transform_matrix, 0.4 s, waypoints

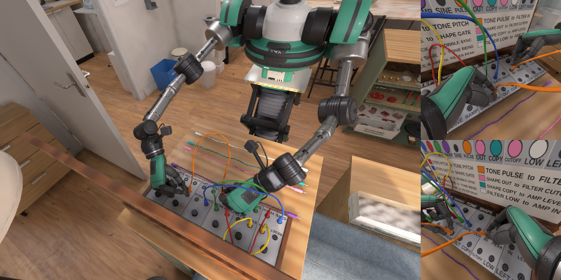R 678 -108 89, -19 60 -78, 98 19 -10, 0, tips 14 41 124, 17 53 126, 6 43 73, -10 40 65, -21 39 59. L 632 15 81, -21 -59 -78, -97 23 9, 0, tips 15 -36 125, 17 -55 126, 7 -45 63, -10 -43 56, -22 -42 51. Base. Camera 877 145 635, -57 -37 -73, -46 88 -8
right matrix: -0.085 0.978 -0.192 0.678 0.777 0.186 0.601 -0.108 0.624 -0.098 -0.776 0.089; gripper: 0.000; thumb: 0.014 0.041 0.124; index: 0.017 0.053 0.126; middle: 0.006 0.043 0.073; ring: -0.010 0.040 0.065; little: -0.021 0.039 0.059
left matrix: -0.124 -0.969 -0.213 0.632 -0.777 0.228 -0.586 0.015 0.617 0.093 -0.781 0.081; gripper: 0.000; thumb: 0.015 -0.036 0.125; index: 0.017 -0.055 0.126; middle: 0.007 -0.045 0.063; ring: -0.010 -0.043 0.056; little: -0.022 -0.042 0.051
base: 0.000 0.000 0.000

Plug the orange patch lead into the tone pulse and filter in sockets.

right matrix: -0.085 0.978 -0.192 0.678 0.777 0.185 0.601 -0.108 0.624 -0.098 -0.776 0.088; thumb: 0.016 0.047 0.123; index: 0.017 0.048 0.124; middle: 0.006 0.044 0.071; ring: -0.010 0.040 0.063; little: -0.021 0.039 0.057
left matrix: -0.160 -0.973 -0.168 0.630 -0.754 0.230 -0.615 0.016 0.637 0.028 -0.770 0.081; thumb: 0.015 -0.035 0.124; index: 0.016 -0.058 0.125; middle: 0.006 -0.044 0.070; ring: -0.010 -0.040 0.063; little: -0.021 -0.040 0.056
base: 0.000 0.000 -0.001
